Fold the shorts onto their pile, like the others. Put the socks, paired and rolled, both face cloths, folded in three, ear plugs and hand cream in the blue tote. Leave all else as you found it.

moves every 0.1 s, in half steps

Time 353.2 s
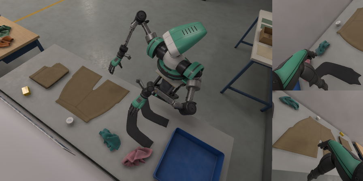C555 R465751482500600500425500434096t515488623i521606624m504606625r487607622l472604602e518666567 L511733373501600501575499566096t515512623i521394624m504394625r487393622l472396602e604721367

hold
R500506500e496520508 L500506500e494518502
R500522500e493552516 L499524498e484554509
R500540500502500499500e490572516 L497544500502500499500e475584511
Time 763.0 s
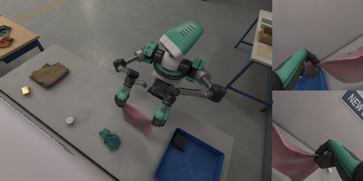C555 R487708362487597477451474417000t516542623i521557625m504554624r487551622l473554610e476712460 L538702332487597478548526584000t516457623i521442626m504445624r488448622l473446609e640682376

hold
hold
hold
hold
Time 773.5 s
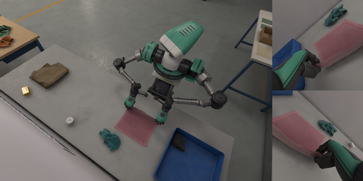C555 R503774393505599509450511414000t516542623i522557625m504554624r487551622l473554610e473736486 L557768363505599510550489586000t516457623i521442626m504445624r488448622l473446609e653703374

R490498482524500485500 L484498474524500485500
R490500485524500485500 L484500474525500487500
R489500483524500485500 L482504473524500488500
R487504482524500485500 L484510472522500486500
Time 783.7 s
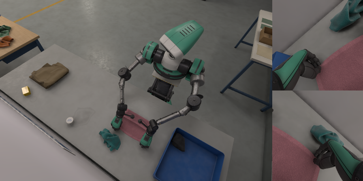C555 R478788354505599508450510414003t515538624i521555625m504557626r487554622l473556610e486735456 L528787325505600509550490586000t516457622i521442624m504442624r488444622l473442609e615715375

Rt500504500i500495500m500495500r500494500l500494500 L501500502m500502499r500502500
Rt500504500i500495500m500495500r500495500l500494500 Lt500494498i500506498m500503499l500502500
Rt500505500i500494499m500494500 Lr500502500
Rt500506500m500494500 Ll500501500
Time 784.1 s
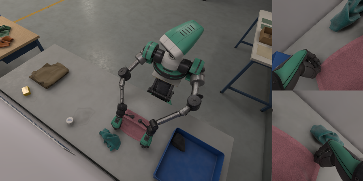C555 R478788354505599508450510414000t515541625i521552626m504550626r487548622l473549610e486735456 L529787325505600509550490586000t516457622i521442625m504443624r488446622l473444609e615714375

hold
Rt501506497i500495498m500498498
Rt501514496i499491497m500496498
Rt502519493i498488495m500495497
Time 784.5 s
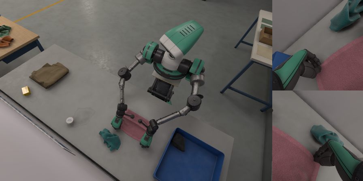C555 R478788354505599508450510414000t515542625i522550626m504548626r487547622l473549610e486735456 L529787325505600509550490586000t516457622i521442625m504443624r488447622l473444609e615715375

hold
hold
R500494500502500499500
R499490498503500497500t503514495i500489496m501496498r500501500l500501500
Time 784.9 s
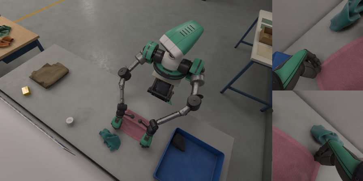C555 R478788354506599509450511414000t514544625i520551626m503547626r487547622l473549610e486735456 L529787325505600509550490586000t516457622i521443625m504443624r488447622l473444609e615715375

R499488498504500499500t502504498i500497498m501503499r500506500l498507501
R500492500504500499500t501500499i500499499m500503499r500504500l499505500
R501494502t501493499i500506500m500508500r500507500l500508500
R501496502498500501500t501499500i500502500m500503501r500502500l501501499
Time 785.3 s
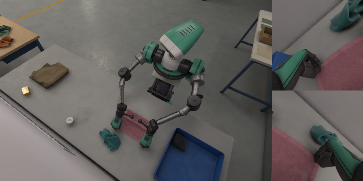C555 R478786354507599511450513414000t514540624i521552626m503553625r487553622l472556610e487734455 L529787325505600509550490586000t516457622i521443625m504443624r488447622l473444609e615714375

R501496504497500503500t501495500i500507501m501506501r500506500l500505499
R502498506496500501500t501498500i500503500m501502500r500503500l500502500
R504500507496500501500t501493500i500508500m500507500r500508500l500507500
R505500509497500503500t500499500i500501499m500501500r500501500l500501500
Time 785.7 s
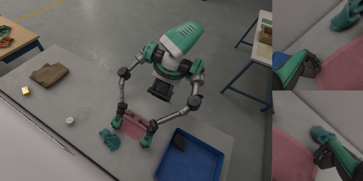C555 R479786355505600508450510414009t515535625i521559626m504559626r487560622l472561609e485735457 L529787325505600509550490586000t516457622i521443625m504443624r488447622l473444609e615715375

R505498509497500503500t500495500i500505500m500505500r500505500l500506500
R504498507t500499500i500501500m500501500r500501500l500502500
R504500507497502503500t500493500i500507500m500507500r500507500l500507500
R504500505t500498500i500501500m500501500r500501500l500501500e492496509
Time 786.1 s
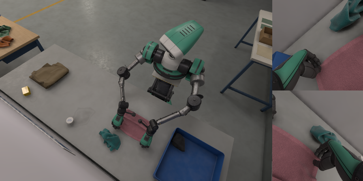C555 R480786357503600506449507414017t515531625i521563626m504563626r487564622l472566609e484736460 L529787325505600509550490586000t516457622i521443625m504443624r488447622l473444609e615715375

R504500505498500501500t500494500i500506500m500506500r500506500l500506500
R503498503497500500500t500491500i500509500m500509500r500509500l500509500
R500504503497500500500t500491500
R498506501498500501500
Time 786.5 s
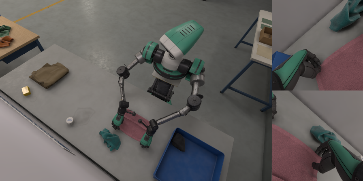C555 R480786357503600504449505414035t515522625i521572626m504572626r487573622l472574609e483735461 L529787325505600509550490586000t516457622i521443625m504443624r488447622l473444609e615715375

R500510500498500501500
R502512499
R500510500498500501500
R500508500
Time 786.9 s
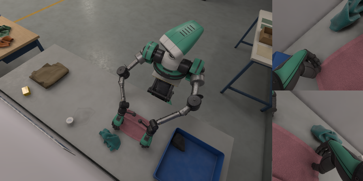C555 R480788357502600503449504414036t515521625i521572626m504572626r487573622l472575609e483736462 L529787325505600509550490586000t516457622i521443625m504443624r488447622l473444609e615715375

hold
hold
Ri500501500
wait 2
R501502502497500503500t500501500
R501504502494500502500i501500500m500499500r500497500l500498500
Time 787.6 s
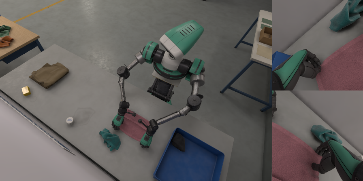C555 R480789357501600502449502414036t515521625i521572625m504572626r487573622l472575609e483737462 L529787325505600509550490586000t516457622i521443625m504443624r488447622l473444609e615715375

R500504503t501506499i500497499m500498499r500493500l500493500
R500504503500500500500t501510498i500495499m500497499
R503504503t501515497i499493499m500496499
R503502503i500494499
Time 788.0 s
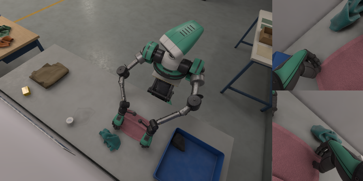C555 R480789358501600501449501414023t515530623i521568624m504569625r487567622l472568609e483737463 L529787325505600509550490586000t516457622i521443625m504443624r488447622l473444609e615715375

R503502503t501508498i500495499m500496499r500498500l500498500
R501500504t500505499i500496500m500496500r500497500l500497500
R501500504t500504499i500497500r500497500l500497500
R503500503t500503500i500497500m500497500r500497500l500497500
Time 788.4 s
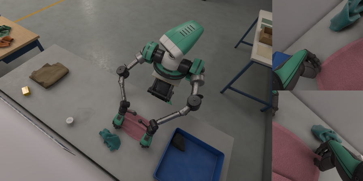C555 R481789358501600501449501414010t516538621i521562624m504565624r487564622l472566609e482738464 L529787325505600509550490586000t516457622i521443625m504443624r488447622l473444609e615715375

R503500503t500503500i500497500m500497500r500497500l500497500
R503500503t500503500i500497500r500497500l500497500
R501500504t500504499i500496499m500497499r500497500l500497500
R501500504t500505499i500496499m500497499r500497500l500497500
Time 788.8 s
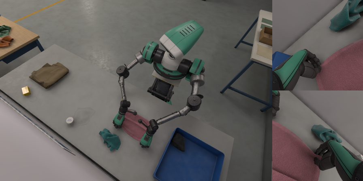C555 R481789359501600501450501414006t516540622i521560624m504562624r487560622l472562609e482738465 L529787325505600509550490586000t516457622i521443625m504443624r488447622l473444609e615715375

R501502504i500496499
R503502503m500498500
R503500503t500505498i500495499m500498500r500499500l500499500
Rm500497500r500498500l500499500
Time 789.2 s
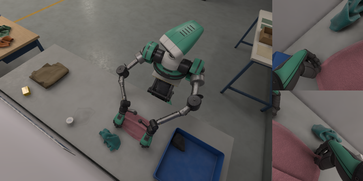C555 R482789360501600501449501414004t516541622i521560624m504560624r487558622l472560609e482738465 L529787325505600509550490586000t516457622i521443625m504443624r488447622l473444609e615715375

R501502502i499494499
R501502502t500506498l500499500
Rl500499500
R501502502i500494498m500498499r500499500l500498500
Rt501507498m500497499
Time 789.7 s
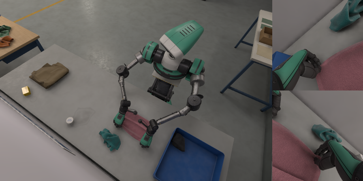C555 R482789360501600500449501414004t516540622i520559625m504559624r487556622l472558609e481738465 L529787325505600509550490586000t516457622i521443625m504443624r488447622l473444609e615715375

R500502503
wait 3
Rr500499500
hold
hold
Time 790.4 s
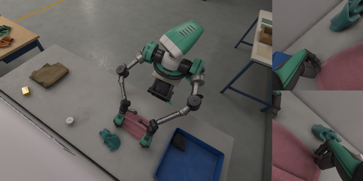C555 R482789360501600501449501414003t516540622i521559625m504559624r487555622l472557609e481738466 L529787325505600509550490586000t516457622i521443625m504443624r488447622l473444609e615715375

R500498500t501509497i500493498m501497499 L501496502t500491497i499507498m500503499
R500492500t501510497 L503490503
R501486502i500492498 L503484503i499508498l500501500
R501482502t501510496m500496498l500499500 L505480506t501490496m501503499r500501500
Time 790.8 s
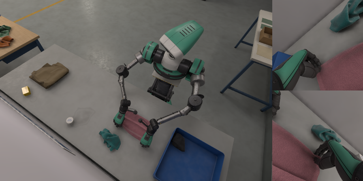C555 R482787360501600501449501414003t516541623i521559625m504559625r487555622l472557609e481738466 L529785325505600509550490586000t516457622i521443625m504445624r488447622l473445609e616714375

R504478505t501511496i499491497m500495499r500499500 L506476510498500501500i500509497l500502500
R505476509497500503500l500499500 L507472515497500503500r500502500
R505476512495500504500l500499500 L511470519493500504500m500503499
R506476513493500504500r500499500 L512470524490500506500
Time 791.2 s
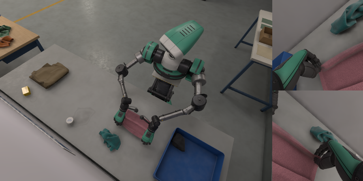C555 R483782362499600498449498414002t516541623i521559625m504558625r487554622l472556609e480737468 L531779329502600504550495586000t517457622i522443625m504446624r488449622l473447609e621710373

R507478512494500502500t501512496i500491497l500499500 L511474519491500505500e532478494
R507486512497500503500 L509480516494500505500t500489496e523482496
R505492506497500503500m500495498 L505488509497500503500
Ri499490497r500499500l500499500
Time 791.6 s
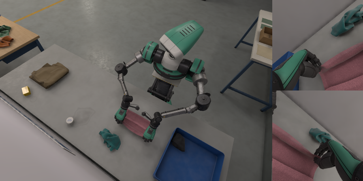C555 R484779364497600495450494414002t516541623i522559625m504558625r487553622l472555609e478737471 L533776331499600500550500586000t517456622i522443625m504446624r488449622l473447609e627707372

Li499509497
Lm500503499
Rt501513495i499490496m500494498
L501498502l500501500
R504496507498500501500 L504494507496500501500i499510496r500501500
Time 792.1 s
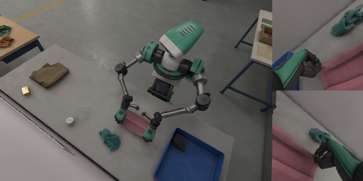C555 R484779364497600495450494414002t516541623i521559625m504557626r487552622l472554609e478737471 L533776331500600500550500586000t517456623i522443625m504447624r488449622l473447609e627707372

R506492513494500502500 L509488516491500505500
R511490519491500505500 L513486525488500507500t500489495
R512488524488500507500 L519484531486500509500
R513488525486500509500 L521486534484500509500
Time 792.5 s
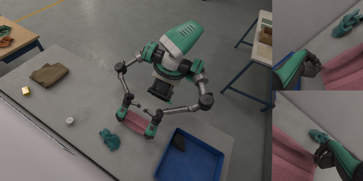C555 R486777367494599489450487414002t516541623i521559625m503557626r487552622l472554609e476737476 L535773336495600492550510586000t517456622i522443625m504447624r488450622l473448609e633706372

R513490525486500509500 L521488534482500510500i499510497
R515494524486500509500 L518492534483500511500e533498501
R515496524485500507500 L518496534485500510500
R512500524485502507500 L518498534484500509500
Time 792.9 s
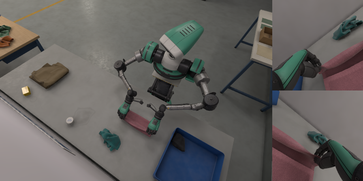C555 R489776372488597478451475416002t516541623i521559625m503558626r487552622l472554609e475739483 L539771342487597479549525584000t517456622i522443626m504447624r488450622l473448609e640706372

R511502522486502509500 L520504533485500507500
R512504521486500509500e496502527 L519508531485500507500
R512506521485500510500e495502528 L517510530484500509500
R511506522485500510500 L517512533485500510500
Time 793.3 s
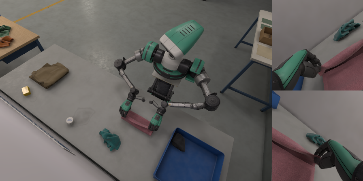C555 R491776376481593468453462420002t516542623i521559625m503558626r487552622l472554609e474740489 L543772349481593467547538580000t516456622i522443626m504447624r488450622l473448609e645709372

R511508522484500509500 L517514530486500509500
R511508519484500509500 L516514528486500509500
R510510518486502509500 L515514527486500509500e503516503
R509510516486502509500 L515518524485500507500e498516501
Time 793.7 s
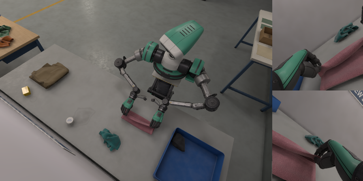C555 R494778380475587458456451425002t516542623i521559626m503558626r487552622l472554609e475742494 L546775355475587458544549575000t517456622i522443626m504447624r488450622l473448609e647714373

R509512516486500509500 L512520524487500506500
R509518514488500507500 L512524524488500507500
R507518512487500506500 L512522521488500507500
R507516512490500506500 L510522518490500506500
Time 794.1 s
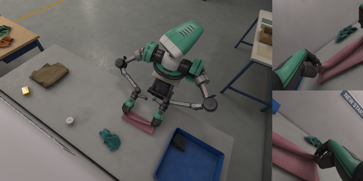C555 R496781383471581449459441430001t516542623i521559626m503558626r487552622l472554609e476745498 L549779359470581450541559570000t517456622i522443626m504447624r488450622l473448609e647719374

R505510509493500504500 L506518513493500504500
R501506504496500501500
hold
L502500499
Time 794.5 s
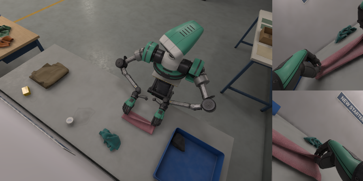C555 R496782384469579446460438432001t516542623i521559626m503558626r487552622l472554609e477746499 L549781361469579447540562568000t517456622i522443626m504447624r488450622l473448609e646721374

hold
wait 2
R499498498t501510496i500490497m501495497 L499498498t500491496i499509496r500499500
R499496496t500503499i500494498m501498498r500503500l500503500 L497496497t499498499i499505498m500499500r499496500l500496500
R499494496t499495501i500499499m500501499r500507500l500506500 L499494496t499507502i499499499m500495501r500492500l500493500
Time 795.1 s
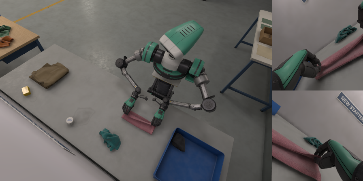C555 R496782384469579446460438432002t516542623i521559626m504558626r487553622l473555609e477746499 L549781360469579447540561568000t516456622i521443626m504447624r488448622l473447609e646721374

R497492497t499492502i500501500m500502500r500508500l501506500 L499494496t499509502i500498500r500492500
R497492497t499489501i500505500m500505500r500508500l500507500 L496492495t499513502i500493500m500492501r500492500l500493500
R497492497i500503500m500503500r500504500 L496492495t500506501i500497501m500497501r500497500
R499492496t500493500i500505500m500505500r500506500l499507500 L497492497t500506500i500494500m500494500r500494500l500493500
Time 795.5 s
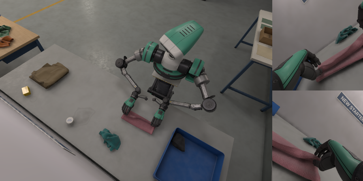C555 R495781383469579446460438432016t515531624i521562625m504562625r487562622l473563609e476745499 L549780359469579447540561568014t515468624i521439625m504439625r488439622l473438609e646720374

R499492496t500498500i500502500m500502500r500502500l500504500 L499494496t500502500i500498500m500498500r500497500l500496500
R497492497t500496500i500506500m500506500r500506500l500506500 L499494496t500505500i500494500m500494500r500494500l500494500
R497492497t500498500i500503500m500503500r500503500l500503500 L499494498t500502500i500498500m500498500r500498500l500498500
R497494497t500494500i500506500m500506500r500506500l500506500 L499494498t500506500i500495500m500494500r500494500l500494500e496492498
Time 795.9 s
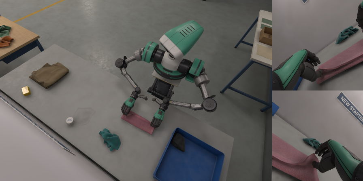C555 R495779382469579446460438432025t515527624i521567625m504567625r487568622l473569609e476745498 L548778359469579447540561568023t515472624i521434626m504434625r488434622l473432609e647720374

R499494498t500498500i500502500m500502500r500502500l500502500 L499494498t500502500i500499500m500499500r500498500l500498500
Rt500494500i500506500m500506500r500506500l500506500 Lt500506500i500494500m500494500r500494500l500494500
R500498500t500498500i500502500m500502500r500502500l500502500 L500496500t500502500i500498500m500498500r500499500l500499500
R501498502t500494500i500506500m500505500r500506500l500506500 Lt500506500i500494500m500494500r500494500l500494500
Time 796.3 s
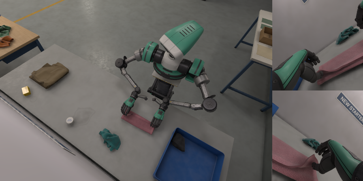C555 R495778382469579446460438432036t515522624i521572625m504573625r487573622l473575609e476745498 L548778358469579447540561568032t515477624i521429626m504429625r488429622l473427609e646719374

R504498505503500500500t500498500i500502500m500502500r500502500l500502500 L501498502502500499500t500502500i500498500m500499500r500499500l500498500
R507498512506500498500t500494500i500505500m500505500r500505500l500505500 L502498506506500498500t500506500i500494500m500494500r500494500l500494500
R510498515507500496500t501498500i500502500m500502500r500502500l500502500 L504498507507500496500t500502500i500499500m500498500r500499500l500499500
R511500519509500495500t501495500i500505500m500505500r500505500l500505500 L505498509507500496500t500506500i500494500m500494500r500494500l500494500
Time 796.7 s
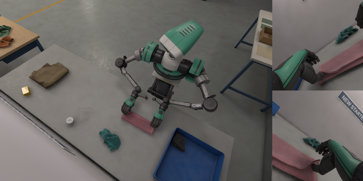C555 R496778384470581449459441430045t515517624i521577625m504577626r487577622l473579609e476744499 L549777359470581450541559570042t515481624i521425626m504424625r487424622l473422609e647718374

R512500521509500495500t500498500i500502500m500502500r500502500l500502500 L505498509509500495500t500502500i500499500m500499500r500498500l500499500
R512498521509500495500t500495500i500505500m500505500r500505500l500505500 L505498509509500495500t500506500i500494500m500494500r500494500l500494500
R512498521509500495500t500498500i500502500m500502500r500502500l500501500 L505498509509500495500t500502500i500499500m500499500r500498500l500499500
R512498521509500495500t500495500i500505500m500505500r500505500l500504500 L505498509509500495500t500506500i500494500m500494500r500494500l500494500
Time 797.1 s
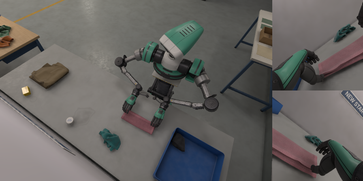C555 R499778389473585455457447427053t515513624i521581625m504581626r487582622l473584609e475743500 L550777361473585455543552574051t515486624i521420626m504420626r487419622l473417609e648717374

R510498518509500495500t500498500i500502500m500502500r500502500l500501500e494486505 L505498509508500494500t500502500i500498500m500499500r500499500l500499500
R509498514506500495500t500495500i500505500m500505500r501505500l500504500e494488502 L505498506506500495500t501506500i500494500m500494500r500494500l500497500
R506498510505500496500t500496500l500503500 L504498505r500496500l500498500
R505502506 L503500503502500499500l500498500
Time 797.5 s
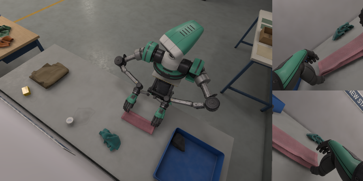C555 R501778392476588459455453424062t515509624i522586625m504586626r488586622l472589609e474741501 L551777363476588459544548576062t515491624i521415626m504415626r487414622l473413609e649716374

R501498502 Ll500498500
Lt500501500
hold
R500500500t500502500i499498500m500498500r500498500l500499500 L498500501503500500500t500498500i500502500m500502500r500502500l500502500
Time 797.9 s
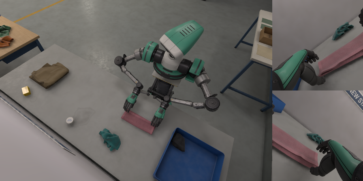C555 R501778392477588459455453424064t515507624i521587625m504587626r488587622l472589609e474741501 L551777363476588459544547576064t515493624i521414626m504414626r487413622l473411609e649716374

R500504494507496496500t500506500m500499500l500498500 L493504501507504496500t500495500i500501500m500501500
R502508490515492493500t500503500i500498500m500498500l500500499 L489508499514508491500t500498500m500502500l500499500
R503512485518490490500t500502500r500497500l500497500 L485510497517510489500t500499500r500503500l500502500
R503514485521490490500t500506500i500496500m500497500r500495500l500495500 L483512499520510486500t500494500i500503500m500503500r500505500l500505500e489480496
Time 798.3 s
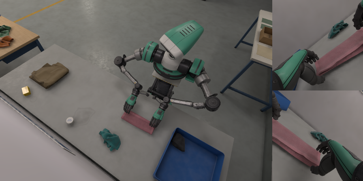C555 R501781390483593468457464417058t515511624i521584625m504585626r488584622l473586609e473740499 L549780363480593470551536578060t515490624i521415626m504416626r487416622l473414610e649714373

R501512486521490490500t500503500i500495500m500495500l500496500 L484514500521510488500t500496500i500504500m500505500r500504500l500504500e489480496
R501512489519490489500t500503500i500498500m500499500l500498500 L489512499518508490500i500504500r500503500l500502499
R500514494518494490500t500507499i500496499m500497499 L495512497515504490500i500501500m500501500r500501500
R499514496515498493500t500501500i500499500m500499500r499499500l500499500 L496512495512502490500t500494499i500503499m500501499r500501500l500501500
